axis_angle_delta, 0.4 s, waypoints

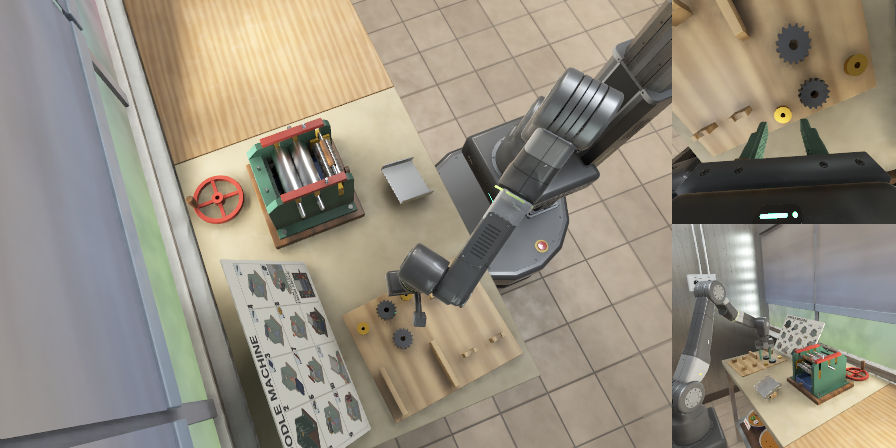R 533 231 65, 1 0 -100, 96 -27 1, 46. Base. Camera 729 362 1144, -9 -30 -95, -93 37 -3

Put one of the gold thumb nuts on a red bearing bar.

position: 0.1 0.4 -4.2; rotation: 0.62 0.79 -0.03 0.5
